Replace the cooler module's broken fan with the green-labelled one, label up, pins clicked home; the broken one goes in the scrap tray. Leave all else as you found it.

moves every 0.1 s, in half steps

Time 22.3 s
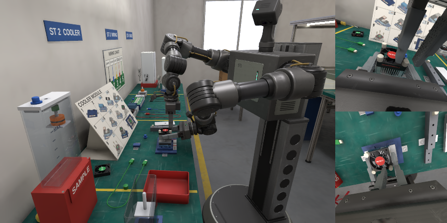C520 R501600474500600500504500600025e503508530 L491608468402521504504500600065e527546410

hold
hold
R500500500500500500476
hold
hold
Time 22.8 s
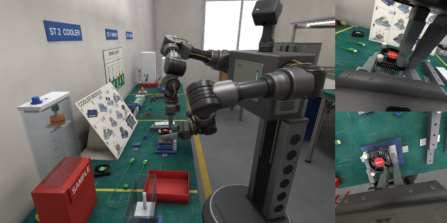C520 R501602474500600500504500600011e502509530 L491608468402521504504500600065e527546410

hold
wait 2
R500490500
R500480500
R500462500
R499450503 L502500499
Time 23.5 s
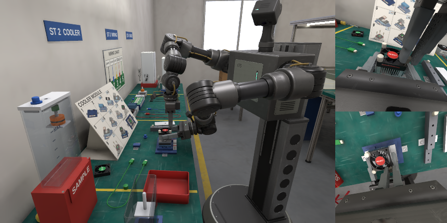C520 R501598474500600500504500600011e503507530 L491608468402521504504500600065e527546409

R493446519
R482458538
R470480563
R461504582
R457518591e490506579
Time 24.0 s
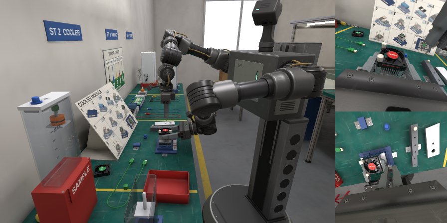C520 R494592487500600500504500600011e503502542 L491608468402521504504500600065e527546410

R457522591e493508577
R458528588e494516574
R461536586e495524571
R463550578e494532559
R470560566
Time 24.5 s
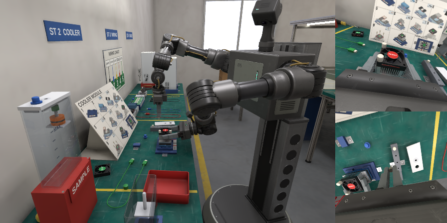C520 R484601508501600500504500600011e501507560 L491608468402521504504500600065e527545410

R480560542
R491552518
R498530504
R500512500501500502500
hold
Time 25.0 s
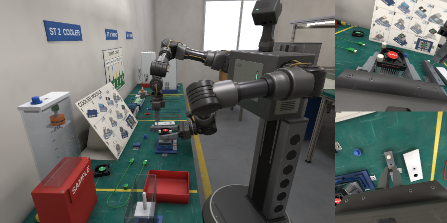C520 R482610512500600500504500600011e500514564 L491608468402521504504500600065e527546410

hold
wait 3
R502508499
R502516499
R502526499
R500530500
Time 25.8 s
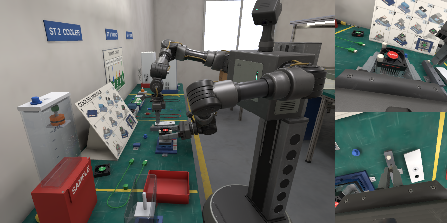C520 R483613512500600500504500600011e499516563 L491608468402521504504500600065e527546410

R500530500
R502526499500500500514
R502516499
R500506500
hold
